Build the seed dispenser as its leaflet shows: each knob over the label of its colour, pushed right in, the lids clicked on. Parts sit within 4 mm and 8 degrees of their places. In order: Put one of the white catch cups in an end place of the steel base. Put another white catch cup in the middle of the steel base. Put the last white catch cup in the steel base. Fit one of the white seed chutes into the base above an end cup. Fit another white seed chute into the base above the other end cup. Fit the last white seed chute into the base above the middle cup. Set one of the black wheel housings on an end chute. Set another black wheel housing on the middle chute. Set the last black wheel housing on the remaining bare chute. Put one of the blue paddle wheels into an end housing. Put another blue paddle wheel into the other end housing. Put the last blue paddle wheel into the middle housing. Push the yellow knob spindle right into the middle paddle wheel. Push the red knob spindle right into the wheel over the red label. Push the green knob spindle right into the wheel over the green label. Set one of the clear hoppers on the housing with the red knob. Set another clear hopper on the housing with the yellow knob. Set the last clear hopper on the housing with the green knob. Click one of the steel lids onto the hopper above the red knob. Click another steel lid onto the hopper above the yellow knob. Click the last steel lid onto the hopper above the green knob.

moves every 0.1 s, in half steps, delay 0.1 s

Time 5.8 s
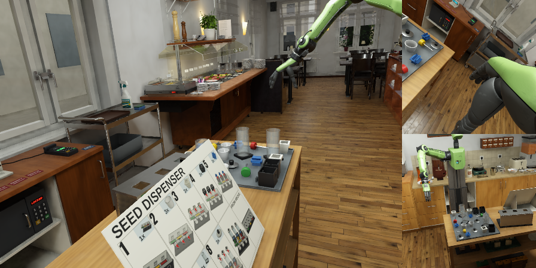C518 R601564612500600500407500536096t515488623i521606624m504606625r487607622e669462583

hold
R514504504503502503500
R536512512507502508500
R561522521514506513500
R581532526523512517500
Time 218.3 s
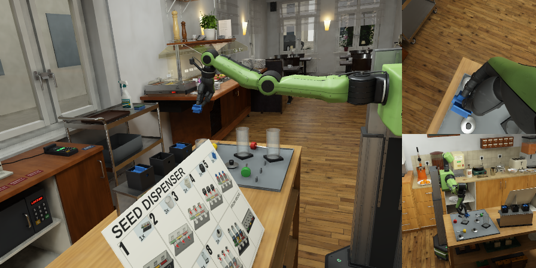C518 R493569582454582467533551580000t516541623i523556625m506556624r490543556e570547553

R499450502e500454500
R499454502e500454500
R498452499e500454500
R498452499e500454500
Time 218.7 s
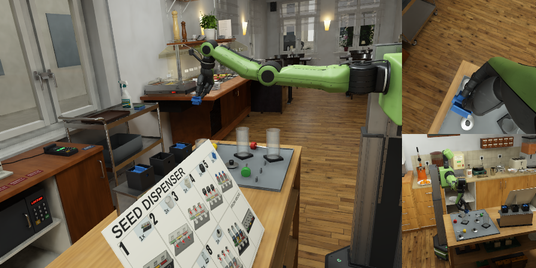C518 R493561582454582467533551580000t516541623i523556625m506556624r490543556e570540553

R498450499e500454500
R500452500e500454500
R500456500e500454500
R500466500e500456500
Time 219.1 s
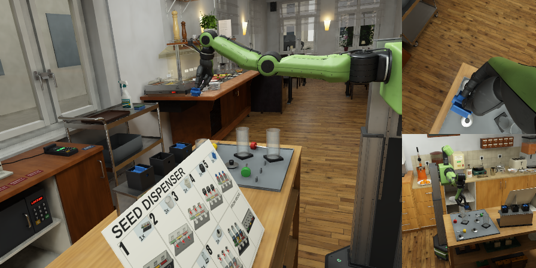C518 R492551582454582467533551580000t516541623i523556625m506556624r490543556e570530553

R500476500e500470500
Re500486500
hold
hold
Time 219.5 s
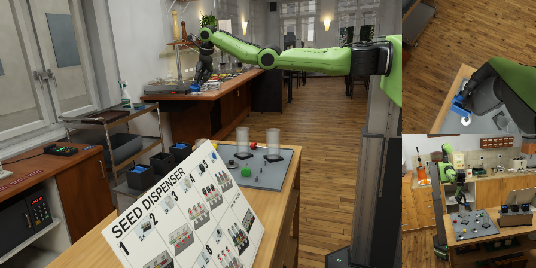C518 R492547582455582466533551580000t516541623i523556625m506556624r490543556e570523553

hold
R501498498
B503500500
B509500502
R499498497 B516500504
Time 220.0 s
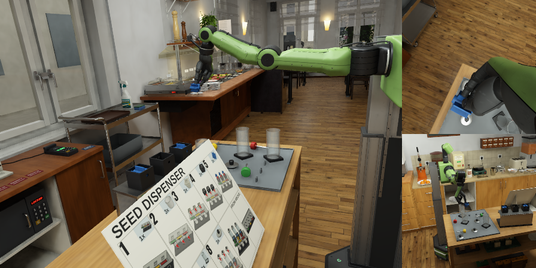C518 R492547582454582466533551580000t516541623i523556625m506556624r490543556e570524553

B524500507
B531500509
B539500512
B545501513
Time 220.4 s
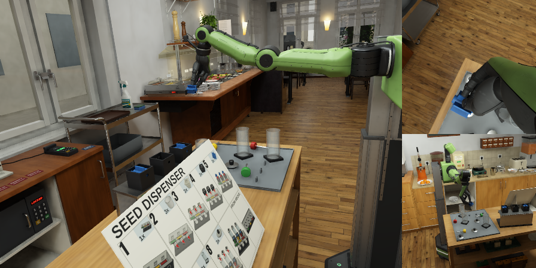C518 R487547568455582465531551580000t516541623i523556625m506556624r490543556e564524538

B551501515
B555501515
B561501515
B565501517
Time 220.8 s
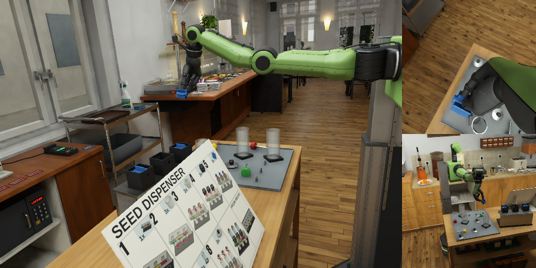C518 R478547542456582464528551581000t516541623i523556625m506556624r490543556e557524518

B569501518
B571501520
B573502520
R501498498 B575502521
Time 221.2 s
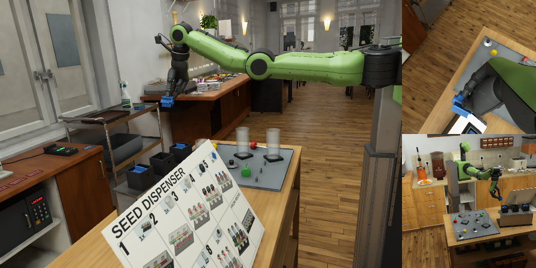C518 R465547500459582461523551583000t516541623i523556625m506556624r490543556e545524475

B575502520
B575501519
R502498501 B574501519
B572501519
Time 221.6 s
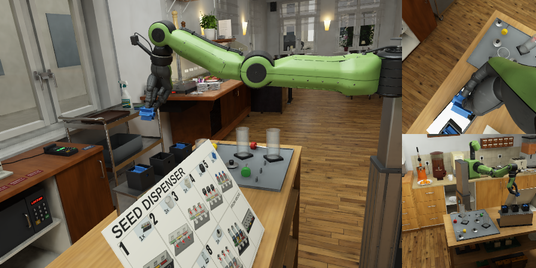C518 R456547461461582459519551584000t516541623i523556625m506556624r490543556e538524447

R502498501 B570501520
R502498501 B566501518
B562501517
B557501516
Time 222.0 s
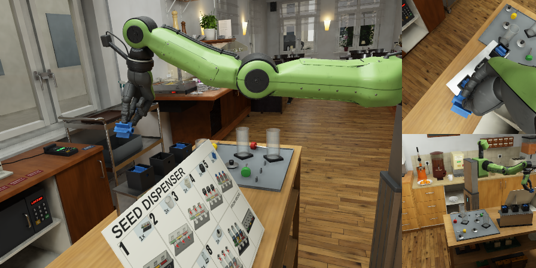C518 R448547417463583457514550585000t516541623i523556625m506556624r490543556e530524403

B552501514
B546501512
B540501510
B533501508
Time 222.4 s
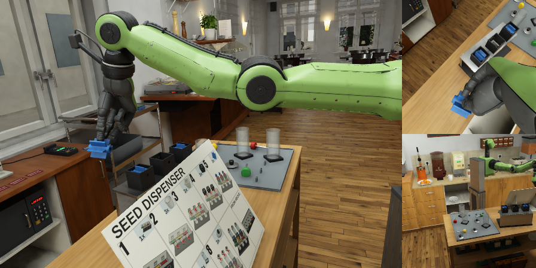C518 R445547390465583456510550586000t516541623i523556625m506556624r490543556e527524384

B526500506
B519500504
B511500503
hold
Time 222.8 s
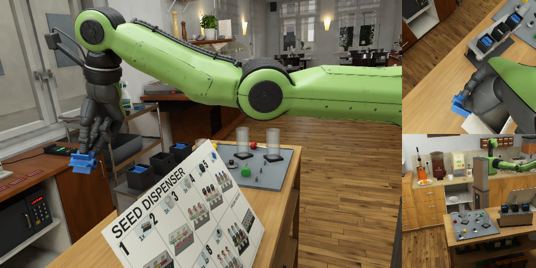C518 R443547375466583455509550586000t516541623i523556625m506556624r490543556e526524370

hold
hold
hold
hold
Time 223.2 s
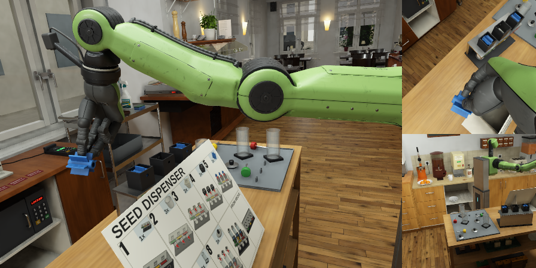C518 R443547374466582455509551586000t516541623i523556625m506556624r490543556e526524368

hold
hold
hold
B500500498
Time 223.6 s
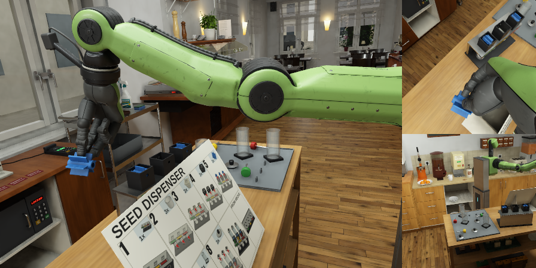C518 R443547373466582455508551586000t516541623i523556625m506556624r490543556e526524368

B503500491
B507500479
R501500503 B511500464
Rt499506498m500496498 B514499451
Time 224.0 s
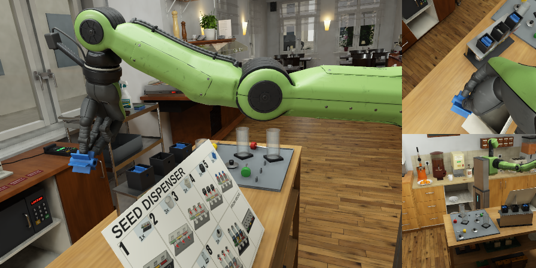C518 R443547377465582456511551586000t516541623i523556625m506556624r490543556e526524370

R500500504 B518499439
B520499431
R501498503 B522498426
B523498422
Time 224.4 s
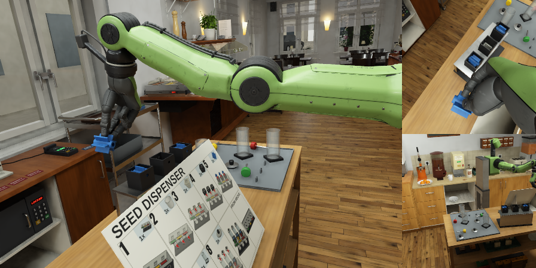C518 R446547410457582463527551582000t515541623i523556625m506555624r490543556e526524390

B524498422
B523498424
B522498427
B520499434
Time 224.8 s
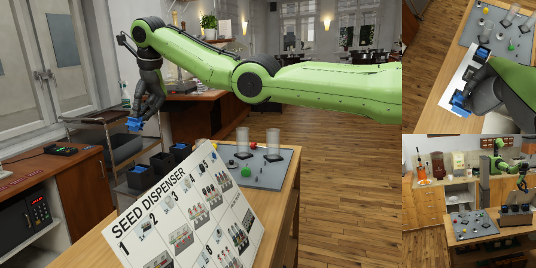C518 R456547442451582472542551575000t515541623i523556625m506555624r490543556e530523404

B517499444
R499500497 B514499454
B510499467
R499498497 B506500481
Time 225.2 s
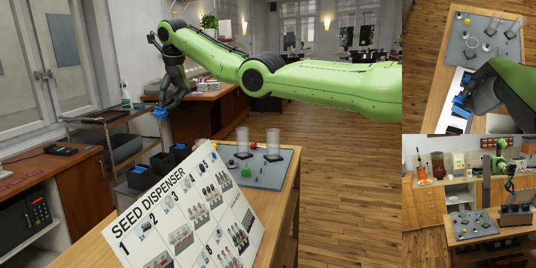C518 R470547468447582481555551567000t515541623i523556625m506555624r490543556e536523417

R499498497t501506498
R498498495
hold
hold
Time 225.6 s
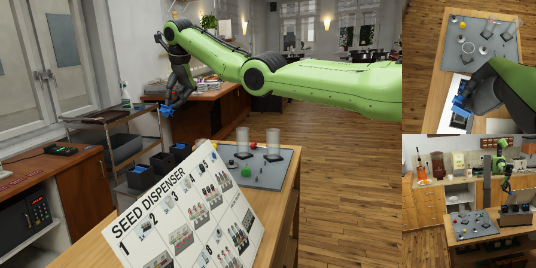C518 R472547472446582483557551565000t516541623i523556625m506555624r490543556e537524420

hold
R495510491505498494500
R488522483511494485500
R478538470517490477500
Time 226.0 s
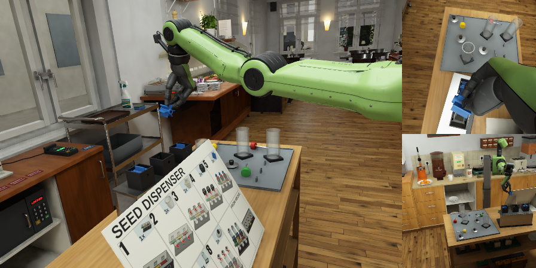C518 R472548471447583484557549566000t516541623i523556625m506555624r490543556e536524419

R475548464522488471500
R472556461528486469500
R474558462528486469500
R478558466526486472500
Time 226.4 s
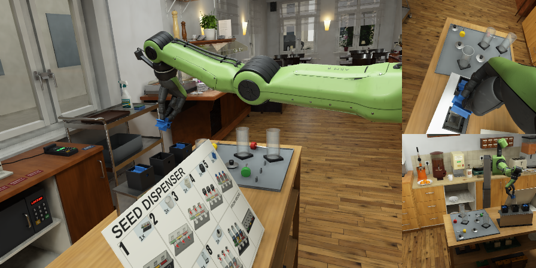C518 R467557465466594494559527576000t516541623i523556625m506555624r490543556e531527413

R481554469523486478500
R485544475519486482500
R489534480515490487500
R494518489508494493500
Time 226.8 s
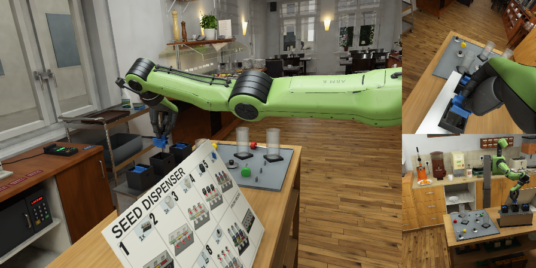C518 R464569459483598507553503585000t516541623i523556625m506555624r490543556e527535407

hold
hold
hold
hold
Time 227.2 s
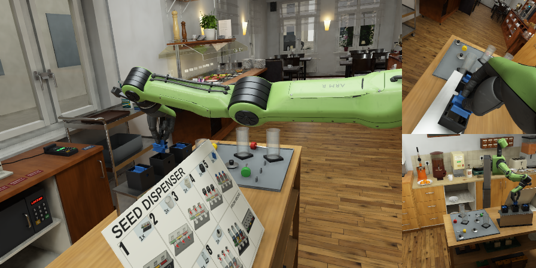C518 R463571458486598510551498586000t516541623i523556625m506555624r490543556e527537406

hold
R501498498
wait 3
R499508497506498496500
R499520497514498493500
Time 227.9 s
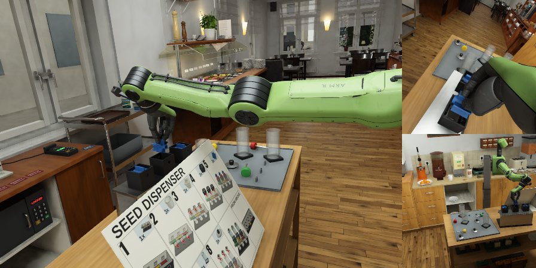C518 R463571458486598511551498586000t516541623i523556625m506555624r490543556e527536406

R497526497511498494500
R499524497508498497500
R501514498503500497500e499510497
hold
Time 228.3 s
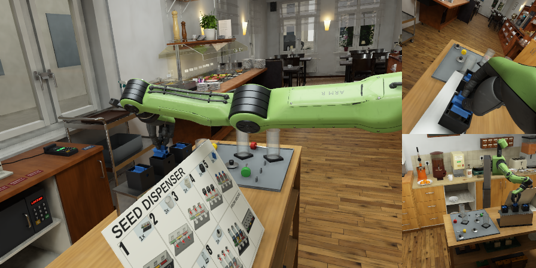C518 R463577458489598518549490586000t516541623i523556625m506555624r490543556e526541405

Rt501507497
hold
hold
hold
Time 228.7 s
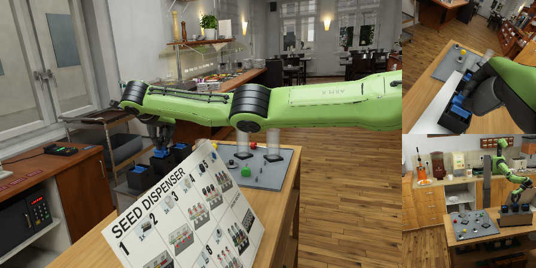C518 R463577457490598518549489586000t516542623i523556625m506555624r490543556e526540404

R500500500502500501500
R501500498503500499500
R499502497503498499500
R499502497503498499500
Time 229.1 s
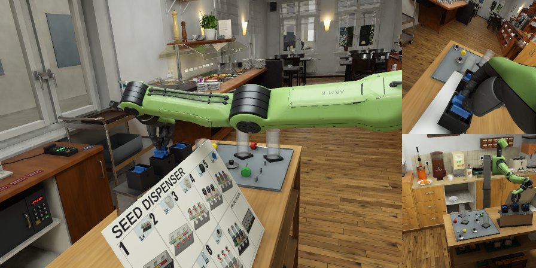C518 R463577457490598519549488586000t516542623i523556625m506555624r490543556e526541404

R501504498505500498500
R501506498
R501506498503500499500
R500508500
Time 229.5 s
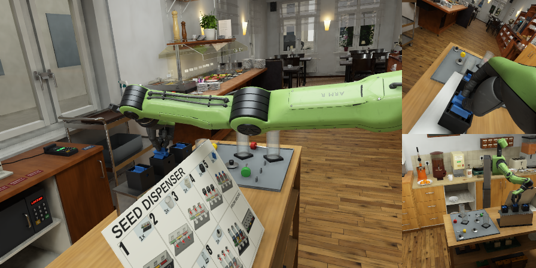C518 R463578457491597522549486586000t516542623i523556625m506555624r490543556e526542404

R500512500503500499500
R501514498
R499516497
R500516500
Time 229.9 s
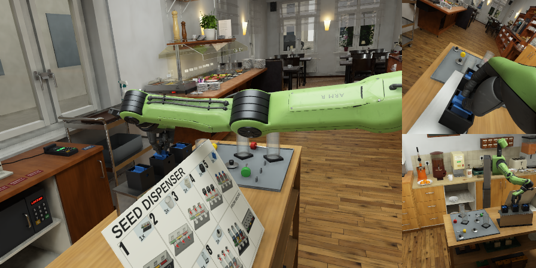C518 R463580457492597523549484586000t516542623i523556625m506555624r490543556e526543404

R500516500
R501514498501500498500
R501508498
hold
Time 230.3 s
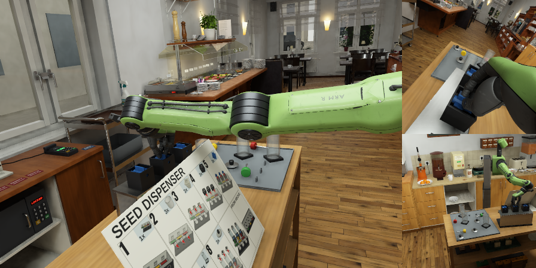C518 R463584457492597523548483586000t516542623i523556625m506555624r490543556e526545403

hold
R500500500500500500500t500505499i500498500m499497499
Rt500502500i500499500m500499500
R500496500t500499500i500501500m500501500
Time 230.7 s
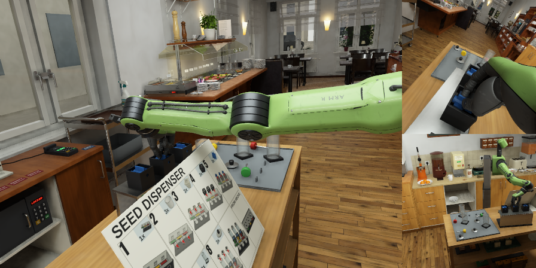C518 R463584457492597523548483586000t516541623i523557625m506555625r490543556e526545403

R500484500t500499500m500502500
R500470500
R500452500500498500500
R499438497500494500500
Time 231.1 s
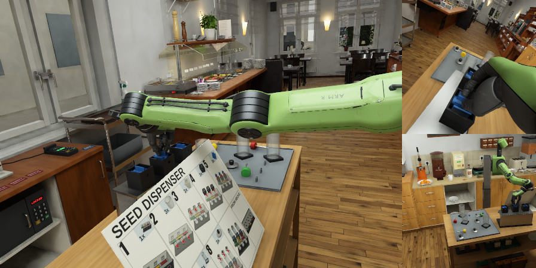C518 R463578457492597523548484586002t516540623i523558625m506557625r490543556e526543404

R494442495497486497500
R487452490494476493500
R478456486495462487500t500498500i500501500m500501500r500499504
R473454481495452482500t500496500r500499505
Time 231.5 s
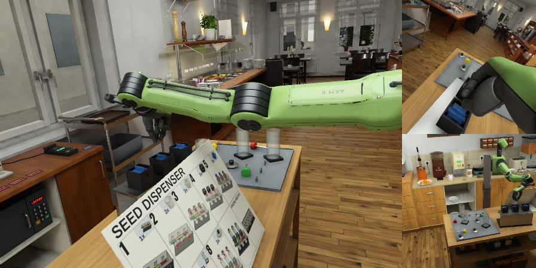C518 R461568456492598520536484592002t516540623i523557625m506557625r490543556e527540406

R471452476496446480500t499495501m500501500r500499506
R470450475498442481500i500501500r500499505
R470448473502440481500m500501501r500499505
R472450474505442480500r500499504
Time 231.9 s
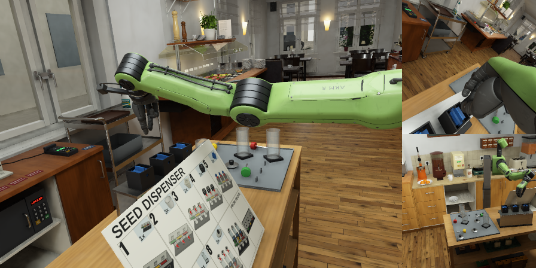C518 R455559451499599516495484599008t515535624i523559625m506559625r490541563e527537407

R476454476508446482500t500499500
R477460478509452484500
R482468481508462488500
R487476485506472492500
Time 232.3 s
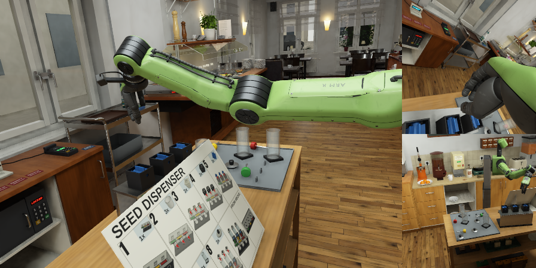C518 R450549446505597522458482589010t515534624i523559625m506559626r490540566e527536406

R493486492504486495500
hold
R500498500500500500500
hold
hold
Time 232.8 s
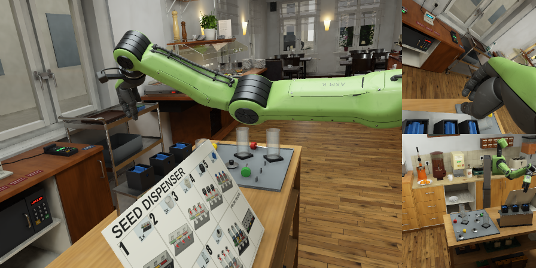C518 R449547445505597525449481584010t515534624i523559625m506559626r490540566e527536406

R500500500t500495501i500507502m500497497
Rt500482503i499522504m499487485
Rt500466501i496536501m499482466
Rt500461498i496537497m500488457
Rt500471496i494525495m501498466
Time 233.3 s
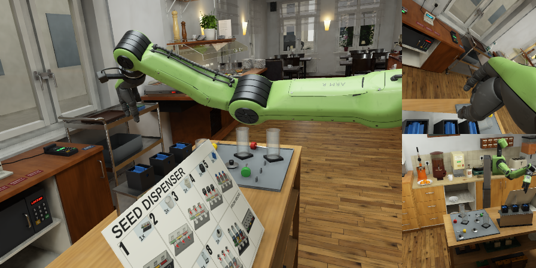C518 R449547445505597525449481584031t515517627i522581629m505545608r490540566e527536406

Ri495511497
hold
hold
hold
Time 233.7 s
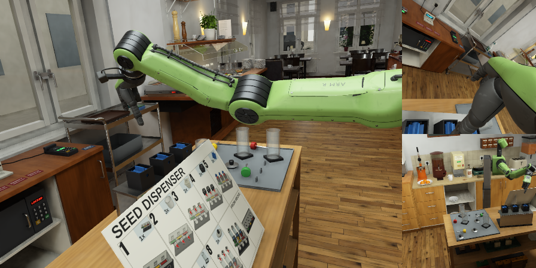C518 R449547445505597525449481584071t515488623i515605624m506543574r490540566e527536406

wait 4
B496500504
B488500514
B476499527
R504498500 B465499539
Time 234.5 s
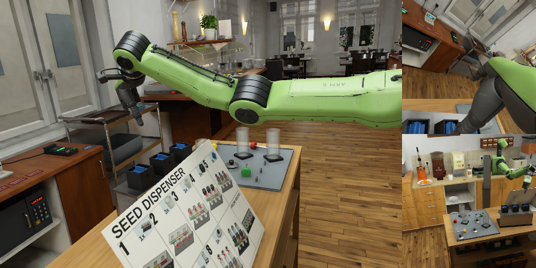C518 R449547444505597525448481583071t515488623i515605624m506543574r490540566e527536406

R504496500 B456498549
B448497558
R500498500 B442496566
R499500497 B436496569
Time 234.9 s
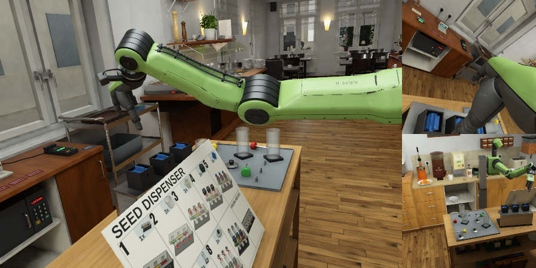C518 R449547430501597525437481576071t515488623i515605624m506543574r490540566e531536403

R500500500500500500500 B432495573
B429495576
R500500500 B430495577
R498500499 B431495574
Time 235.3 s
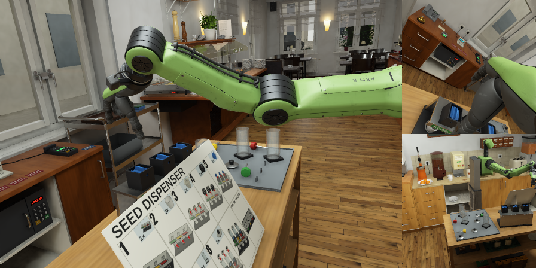C518 R453547407495597525421481558071t515488623i515605624m506543574r490540566e541536400

B435495571
B440496565
B446497557
R498500499 B454497549
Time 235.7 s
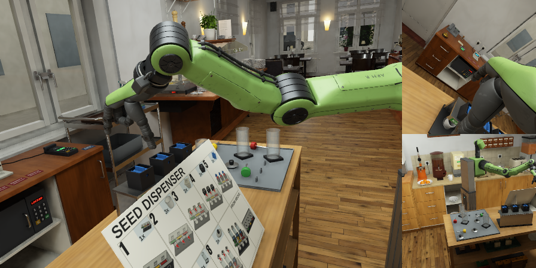C518 R461547388490597523411481541071t515488623i515605624m506543574r490540566e548536400

B463498540
R499500497 B473498528
R499500497 B484499515
R497500501
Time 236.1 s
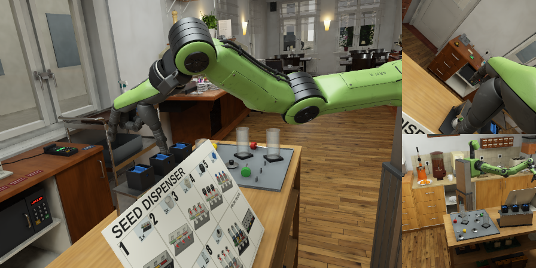C518 R466547380488597522407481532071t515488623i515605624m506543574r490540566e551536400

hold
hold
hold
hold
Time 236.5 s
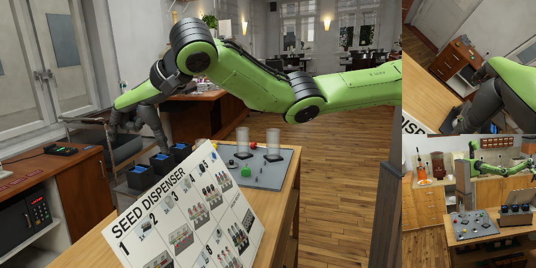C518 R466547380488597522407481531071t515488623i515605624m506543574r490540566e551536401

hold
hold
B500500500
hold
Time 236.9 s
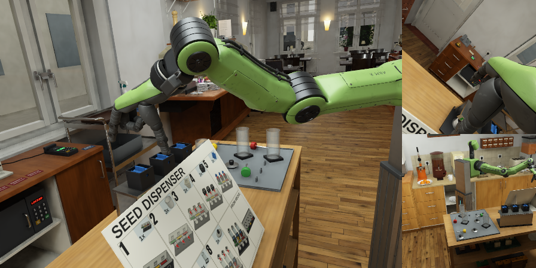C518 R466547380487597522407481531071t515488623i515605624m506543574r490540566e551536400

hold
hold
hold
B500500499
B500500494
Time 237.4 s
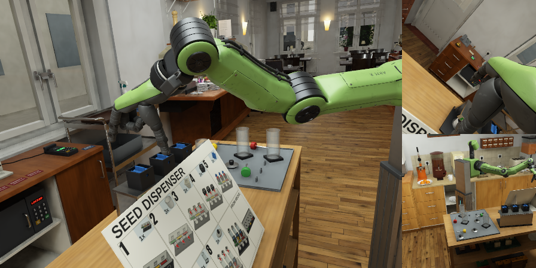C518 R466547380488597522407481531071t515488623i515605624m506543574r490540566e551536401

B500500486
B500500475
R500500504 B500500466
B500500456
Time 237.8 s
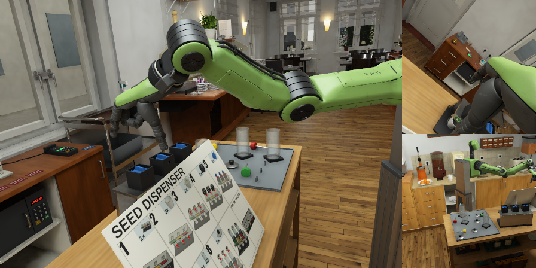C518 R464547393489597523409481537071t515488623i515605624m506543574r490540566e549536408

R498498504 B500500448
B500500440
R500498504 B500500434
B500500428
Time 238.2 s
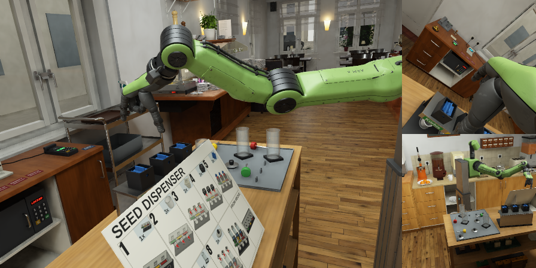C518 R460547424492597524415481549071t515488623i515605624m506543574r490540566e548536424

B500500424
B499500420
B499500417
R502500501 B500500415
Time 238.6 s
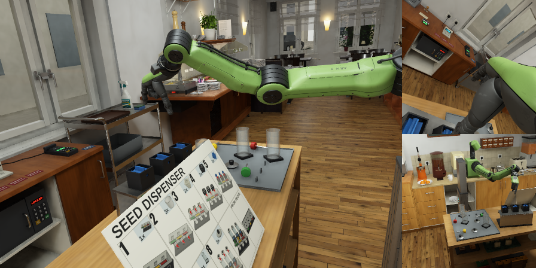C518 R464547473498597525428481567071t515488623i515605624m506543574r490540566e549535452

B500500415
B500500416
B499500417
B500500421
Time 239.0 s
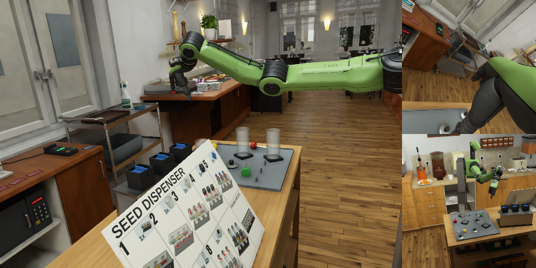C518 R484547530505597525449481584071t515488623i515605624m506543574r490540566e561535490

B499500426
B500500431
R500498496 B500500437
B500500445
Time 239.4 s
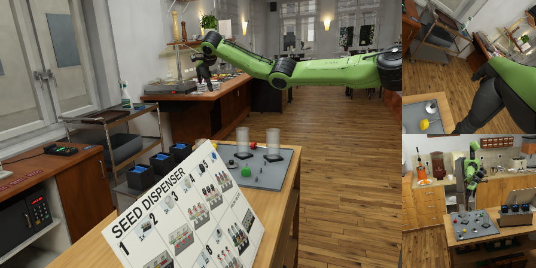C518 R508547568510597523468481593071t515488623i515605624m506543574r490540566e576535513

B499500453
R499500497 B499500462
B500500471
B500500480
